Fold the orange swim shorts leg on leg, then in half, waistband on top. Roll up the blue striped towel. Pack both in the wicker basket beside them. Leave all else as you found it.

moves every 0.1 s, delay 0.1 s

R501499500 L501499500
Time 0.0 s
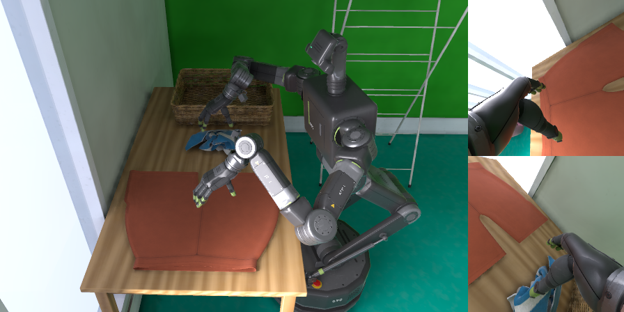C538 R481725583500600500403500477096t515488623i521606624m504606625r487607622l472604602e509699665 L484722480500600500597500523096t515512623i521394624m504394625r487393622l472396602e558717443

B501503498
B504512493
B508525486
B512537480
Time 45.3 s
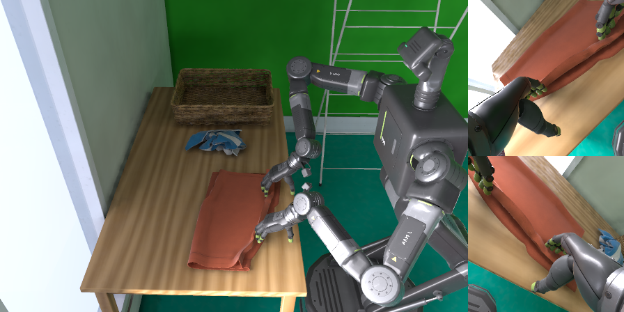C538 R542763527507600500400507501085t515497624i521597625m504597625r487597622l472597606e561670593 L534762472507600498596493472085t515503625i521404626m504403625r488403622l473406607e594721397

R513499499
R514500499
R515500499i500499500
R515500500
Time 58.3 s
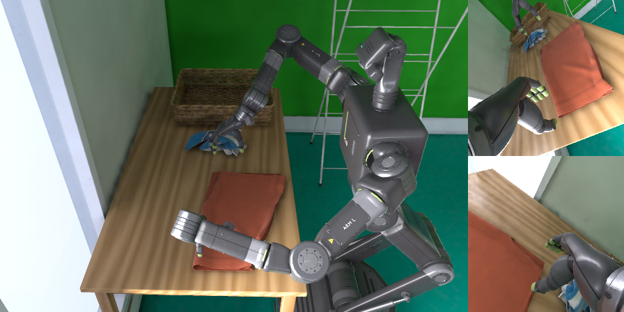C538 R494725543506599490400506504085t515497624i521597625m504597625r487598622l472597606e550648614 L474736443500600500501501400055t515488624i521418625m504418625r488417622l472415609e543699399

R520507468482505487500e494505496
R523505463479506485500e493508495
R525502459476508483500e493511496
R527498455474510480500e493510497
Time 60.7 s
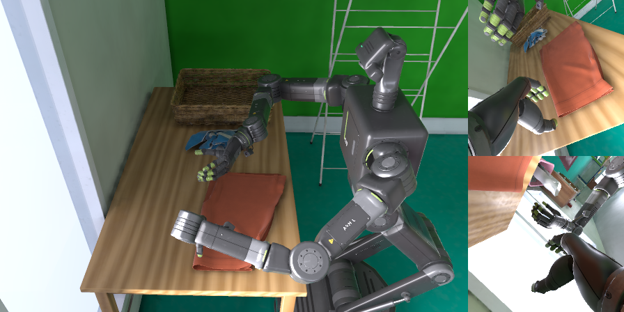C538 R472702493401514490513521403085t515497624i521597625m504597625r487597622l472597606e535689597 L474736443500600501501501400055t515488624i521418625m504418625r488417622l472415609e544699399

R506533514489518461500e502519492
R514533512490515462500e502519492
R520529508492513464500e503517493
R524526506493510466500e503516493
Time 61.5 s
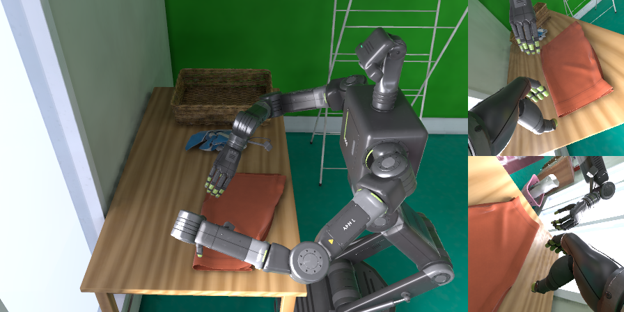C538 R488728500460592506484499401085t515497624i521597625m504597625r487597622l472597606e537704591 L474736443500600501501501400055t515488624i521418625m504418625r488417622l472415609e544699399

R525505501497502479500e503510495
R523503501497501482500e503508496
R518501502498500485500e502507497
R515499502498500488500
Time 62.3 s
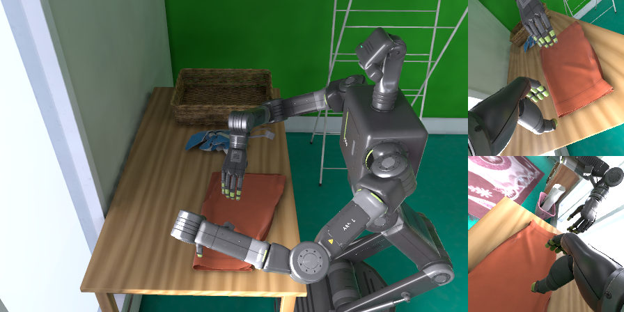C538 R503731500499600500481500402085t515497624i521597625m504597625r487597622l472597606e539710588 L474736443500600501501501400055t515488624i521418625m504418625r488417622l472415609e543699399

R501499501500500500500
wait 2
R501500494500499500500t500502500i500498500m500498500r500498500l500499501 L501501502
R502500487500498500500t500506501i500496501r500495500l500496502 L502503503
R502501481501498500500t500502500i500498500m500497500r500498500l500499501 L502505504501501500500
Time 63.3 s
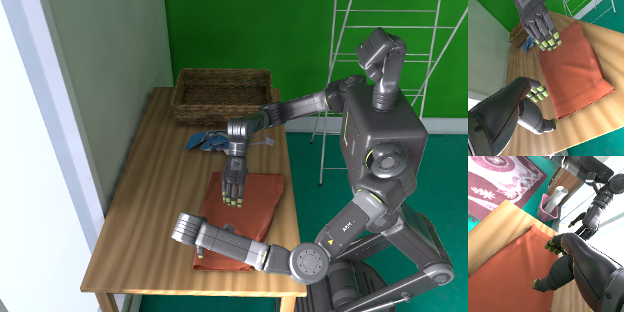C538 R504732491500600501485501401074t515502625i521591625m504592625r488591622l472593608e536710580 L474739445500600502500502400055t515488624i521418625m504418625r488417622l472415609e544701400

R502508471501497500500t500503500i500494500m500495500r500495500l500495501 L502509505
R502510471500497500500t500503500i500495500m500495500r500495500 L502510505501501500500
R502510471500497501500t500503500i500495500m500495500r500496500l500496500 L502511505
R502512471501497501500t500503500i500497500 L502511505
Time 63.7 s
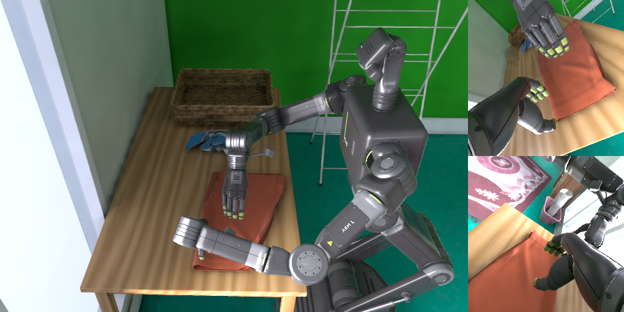C538 R504736479501600502490502400065t515505625i521585625m504586625r488585622l472586610e534710569 L475743446500600503499503400055t515488624i521418625m504418625r488417622l472415609e544703401

R502512472501497501500t500503500 L502511505
R502514473500497500500t500504500 L503512504501500500500
R502514474500498500500 L502512504
R502516476500498500500t500506500i500496500m500498500e500497478 L502510504
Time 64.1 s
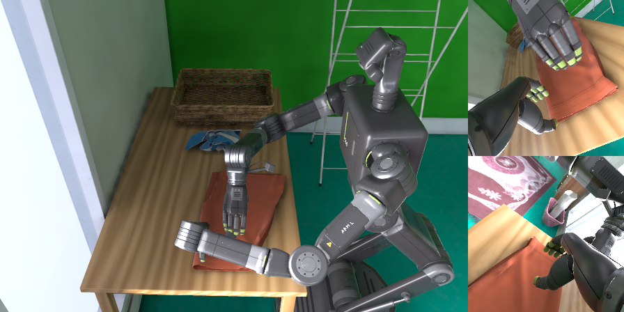C538 R504741466500600504495504400058t515509625i521582625m504582625r488583622l472584609e533711558 L475749448500600504499504400055t515488624i521418625m504418625r488417622l472415609e545706402

R502517478500498501500t501512499i500493500m500496500e498492482 L502510504
R501518480500499501500t500501500i500499500m500499500e497491483 L502510503
R501518482500499500500t500497500i500503500m500502500e498492483 L501510503
R501517485500499500500e498492485 L501508502501500501500
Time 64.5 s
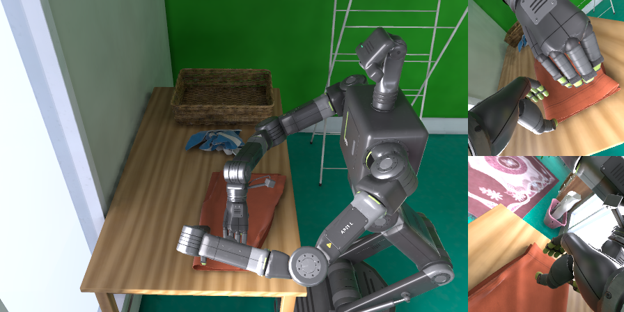C538 R504749457500600505498505400046t516518624i521577625m504580625r488583622l472584609e533708550 L476754449500600504499504400055t515488624i521418625m504418625r488417622l472415609e545708403

R500515487e498492486 L501507502
R501514489e498493487 L502506501500500500500
R501511491500500501500e499493489 L502504502
R501506495e499495493 L501502501
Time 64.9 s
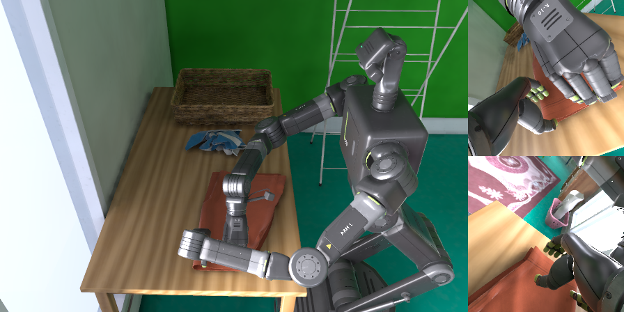C538 R504756451500600505498505400055t515512625i521581625m504582625r488583622l472584609e532705544 L476757449500600505499505400055t515488624i521418625m504418625r488417622l472415609e546709403

hold
hold
hold
L501498501
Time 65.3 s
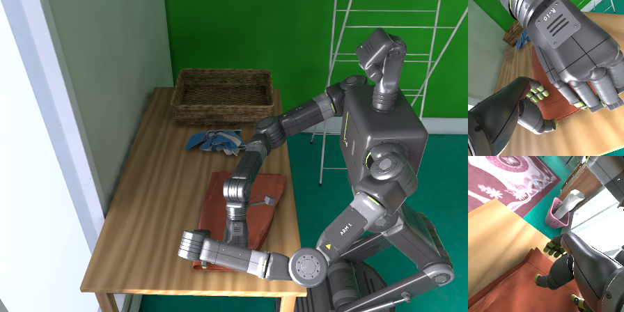C538 R504758449499600505499505400055t515512625i521581625m504582625r488583622l472584609e532704542 L476758450500600505499505400055t515488624i521418625m504418625r488417622l472415609e546710403

hold
hold
R501498502 L501498502
hold
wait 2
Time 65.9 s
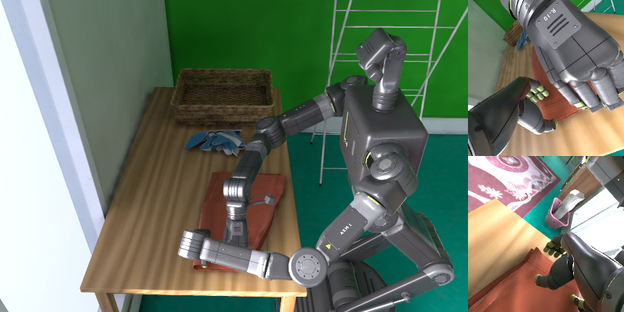C538 R504758449499600505499505400055t515512625i521581625m504582625r488583622l472584609e532704543 L476758450500600505499505400055t515488624i521418625m504418625r488417622l472415609e546710404

R500504501 L501504500
R500509500e501499496 L501509500
R501511500e500498496 L501511500
R500509500e500498497 L501509500
L501506500
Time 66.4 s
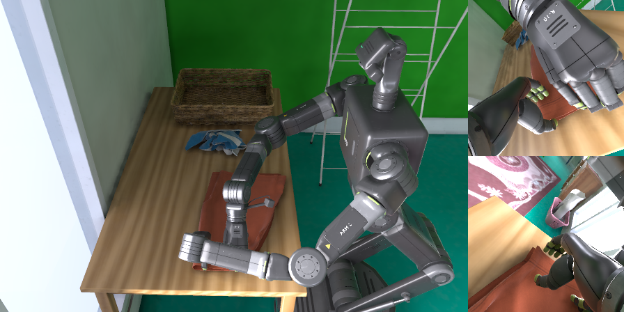C538 R504761449499600505499505400055t515512625i521581625m504582625r488583622l472584609e532704542 L476761450500600505499505400055t515488624i521418625m504418625r488417622l472415609e546711404

R501501501
hold
hold
L501499501
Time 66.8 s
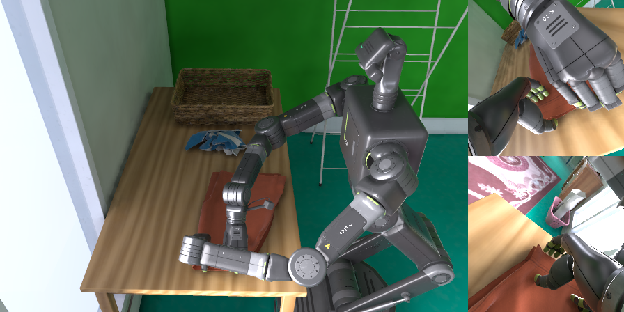C538 R504763449499600505499505400055t515512625i521581625m504582625r488583622l472584609e532704542 L476763449500600505499505400055t515488624i521418625m504418625r488417622l472415609e546711405

R501500501 L501501501
R501502501 L501502501
R501503501 L501502501
R501503501 L501502501
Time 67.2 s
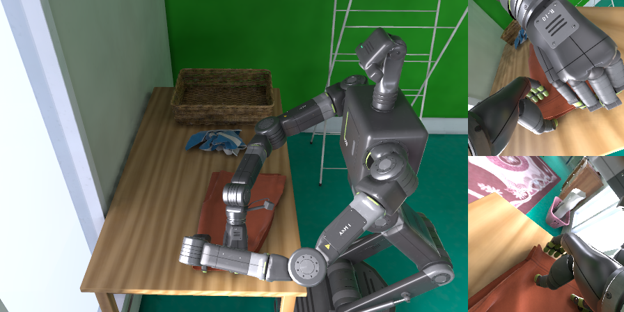C538 R504764449499600505499505400055t515512625i521581625m504582625r488583622l472584609e532704542 L476764449500600505499505400055t515488624i521418625m504418625r488417622l472415609e546711405

R501502501 L501502501r500501500
R501502501 L501502501
R501503501
L501501501
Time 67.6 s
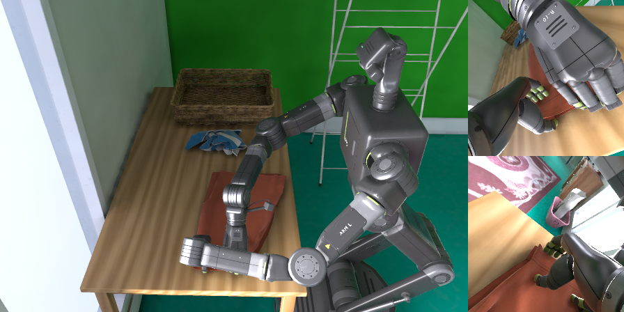C538 R504765449499600505499505400055t515512625i521581625m504582625r488583622l472584609e532705542 L476764450500600505499505400055t515488624i521418625m504418625r488417622l472415609e546712405

Ri501501500 L501502501r499501499
hold
Rm501500500
Rt499500500i500502501 Li500499500
Lr499500501
Lm500499501
Rt500502499i500499500m499498500r500498500l500499500 Lt500498500i500501500m500501501r500502501l500502500
Rt500507499i500496499r500493500l500494500 Lt500495500i500503500m500501500r500506500l500506500
R501502502t501516498i500492499m500496500l500494500 Lt500488499i500506500m500503500r500506500l500506500
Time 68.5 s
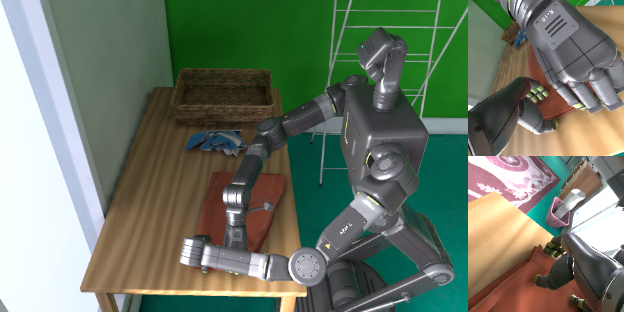C538 R504765449499600505498505400055t515511625i521581626m505582625r488583622l472584609e532705541 L476765450500600506499506400055t515488624i521419625m504419625r487418621l472416609e546712405

Rt501522497i500488499m500495499r500494500l500494500 Lt501485498i500508499m500504499r500506500l500505500
R501502502t501519497i500489499m500494499r500496500l500496500 L501502499t501486498i500509499m500505499r500505500l500504500
Rt501511498m500494499r500494500l500495500 L501502499i500507499m500505500r500506500l500505500
Rt500503500m500496500r500493500l500494500 Lt500498500r500506500l500505500
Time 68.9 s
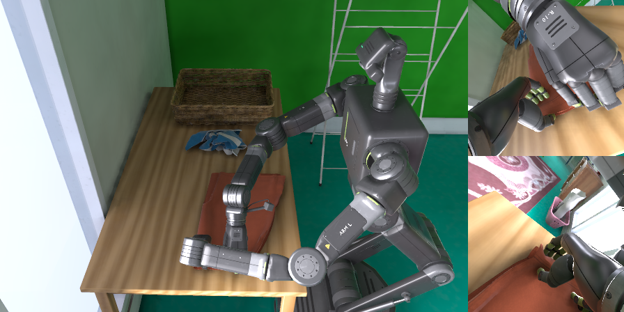C538 R504765449499600505498505400031t515528622i521572625m504576624r488575622l472577609e532705542 L476765450500600506498506400035t516474623i521425625m504423624r488424622l472423609e546712406

Rt500499501i500498500r500494500l500494500 L501502499t499501501i500503500m500503501r500505500l500505500
R501502501t500498501i500499501r500496500 Lt499503501r500504500
Rt500497501i500500501m500499501r500497500l500497500 Lm500502500r500503500l500503500
Rt500497501 L501503499t499502500m500502500r500503500
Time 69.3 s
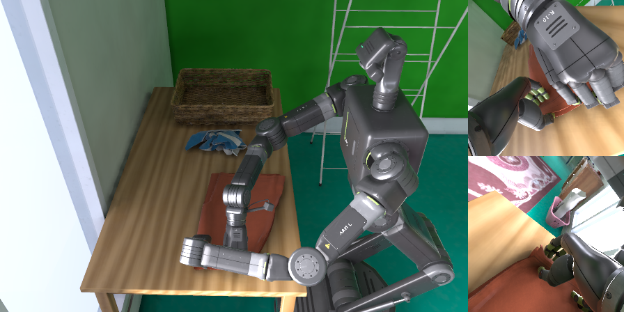C538 R504765449499600505499505400027t515528623i521568625m504572624r488568622l472570609e533705541 L476765450500600506498506400032t516474624i521428625m504426625r488430622l472429609e546712406

R501503502t500496501i500502500r500501500l500501500 Lt500503500i500501500m500501500r500501500l500499500
Rt500493501i500505500m500502500r500505500l500506500 Lt499505501i500498501m500499501r500496500l500495500
Rt500491501i500507500m500504500r500508500l500509500 Lt499506501i500497501m500498501r500493500l500492500
Rt500491501r500507500 Lt500506501
Rt500491501i500506501m500503500 L501503499t500506500i500497500m500498500r500495500
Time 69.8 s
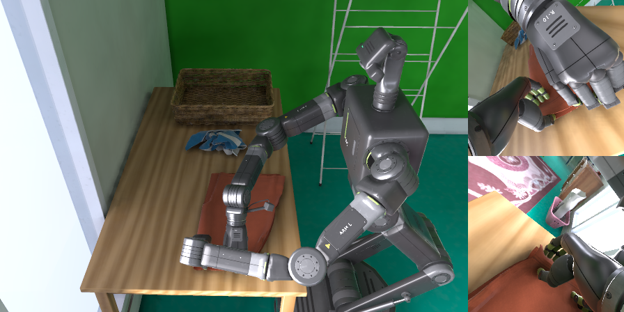C538 R504765449499600505499505400031t515526623i521570625m504572625r488570622l472572610e533705541 L476765450500600506498506400035t515477624i521427625m504426625r488429622l472427609e546712406

Rt500492501 Lt500506500i500497500
Rt500493501i500505501m500502501 L501502499i500497500r499498500
R501502502t500498501i500502501m500499501r500498500l500499500 Lt500501501i501500500m500501501r500501500l500502500
Rt501505500i500499500m500499500r500494500l500495500 Lt500495500i500503500m500501500r500506500l500505500
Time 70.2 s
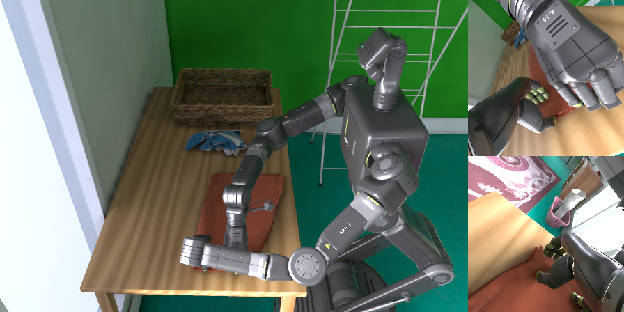C538 R504765449499600505499505400041t515519624i521574625m504576625r488576622l472577610e532705541 L476765450500600506499506400042t515481624i521425625m504424625r488423622l472422609e546712406

Rt501513498i500494499m500497499 Lt501486498i500508499m500503500r500507500l500505500
Rt502520496i500490498m500495499l501496500 L501503500t501477495i499512498m500506499l500504500
Rt502519495i500490498m500495499r500497500l501497500 Lt502479494i500513497m500507499r500504500l500503500
R501502501t502518495i500490498m500494499r500497500l500497500 Lt501487496m500506499r500504500l500504500
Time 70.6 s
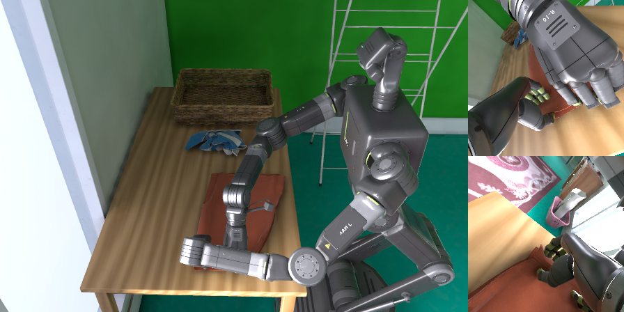C538 R504765449499600505499505400029t515527623i521569625m504573625r488571622l472573610e532705541 L476765450500600506498506400026t516470623i521430625m504427625r487429622l472428609e546712406

Rt501512497m500495499r500496500l500496500 Lt500497500i500506499m500504500r500505500l500505500
R502502500t501508498r500496500l500496500 Lt499503502i500503500r500504500
Rt500503500i500497500m500498500r500496500l500496500 Lt499506503i500501501r500503500l500503500
Rt500500501i500499501 Lt499506502r500503500l500503500
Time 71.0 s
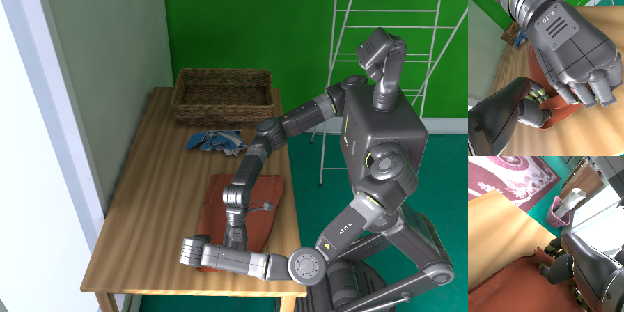C538 R504765449499600505498505400014t516536621i521564624m504568624r488567622l472568610e533705541 L476765450500600506498506400011t516460621i521436624m504433624r488434622l472433609e546712406

Ri500498500r500497499l500498500 L501503498m500500501r500503500
R501503501i500498500r500497499l500498500 Lt500504501i500500501r500501500l500501500
Rt501502500m500499501 L501503499t499506502i500499501r500498500l500497500
Rt501509498i500494499m500497500r500497500 Lt500502501i500499500m500499501r500501500l501500500
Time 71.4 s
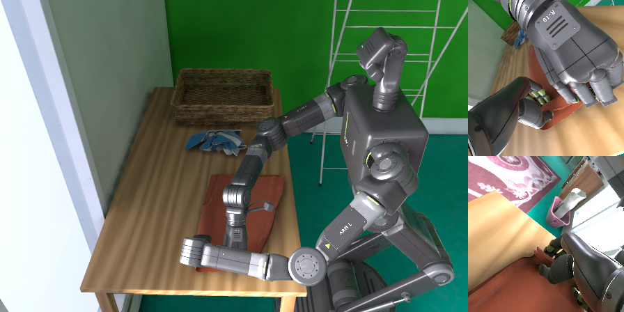C538 R504765449499600505499505400015t515535622i521563624m504567624r487564622l472565610e533705541 L476765450500600506498506400017t516467623i521436625m504433624r487437622l472435609e546712406

R501502502t501511496i500493498m500496499l500499500 L501503499t500493499i500503499m500501500r500502500l500502500
Rt501510497r500497500l500498500 Lt501486496i500506498m500503499r500503500l500503500
R501503501 Lt501486495i500507498
Rt502516494i499490497m500496499 Lt502482493i499511497m500506499
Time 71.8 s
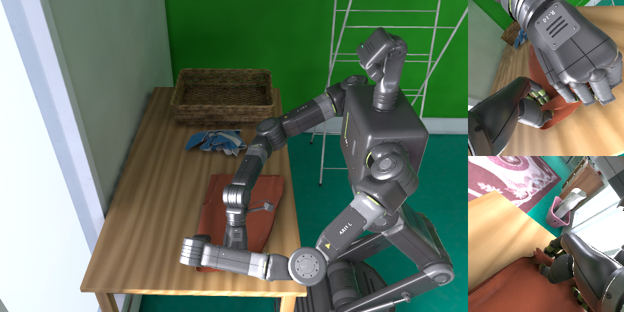C538 R504765449499600505499505400012t515536622i521562624m504564624r487562622l472564610e533705541 L476765450500600506498506400013t515463623i521437625m504434624r487437622l472436609e546712406

Rt503520492i499488497m500495499 L501502498t502483493i499512497m500506499
R501502501t503523490i499487496m500494499 Lt502482492i499514495m500506498
Rt503524490i500487495m500494498r500498500l500499500 Lt502483492i500515495m500506498r500502500l500502500
Rt503524490i500486495m501493498r500497500l500498500 Lt502483492i500516495m500507498r500503500
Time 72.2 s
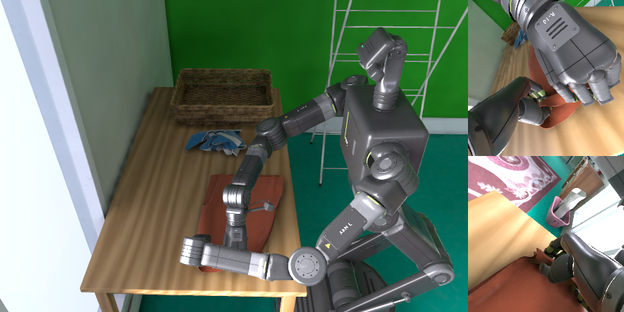C538 R504765449499600505499505400008t515538622i520560624m504563624r487562622l472562610e533705541 L476765450500600506498506400003t517455620i520438625m504436624r488438622l472437609e546712406

Ri500485495 Ll500502500
Rt503524489r500497499l500498500 Li499516494
R502503501t503524489i499484494m500493498r500497499l500498500 Lt501482491i499517494m500507498r500502499l500502500
hold
Rt503525489r500497500
Rt503525488i500483494l500499500 L500503498i499518494r500502500
Rm500493497 Lt501482491m501507498l500501500
Rt503525488r501497499l500499500
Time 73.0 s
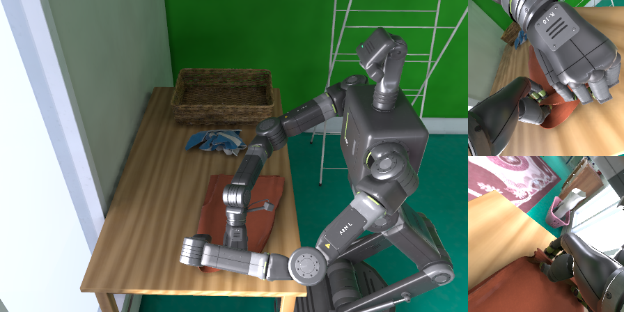C538 R504765449499600505499505400006t515540622i521560625m504560624r487558622l472559610e533705541 L476764450500600506498506400001t517454620i521438625m504439624r487441622l472441609e546712406

Rt503526488 Lt501481490r500502500
R502503501l500499500 Li499518493m500507497l500501500
R502501501m501492498 L500501499
R502498501i499482493 L500498499
R501494501499500499500l500499500 L500494498
R502489501t503526487r500497500 L500490498498499500500
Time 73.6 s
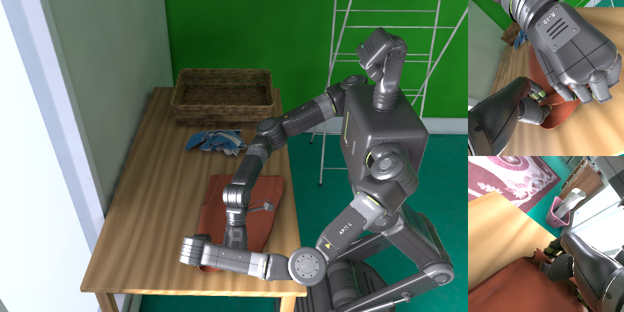C538 R504765449499600505499505400005t516540623i521560625m504560625r488557622l472558610e532705541 L476764450500600506498506400000t517454620i521439625m504439624r487443622l472442609e546712406

R502484502498500500500t503527487l500499500 L501485500497500500500
R502482502 L501482501t502481490
R501482501498500500500 L500481501498500501500
R501482500i499482493m500492496l500499500 L500482500498499501500
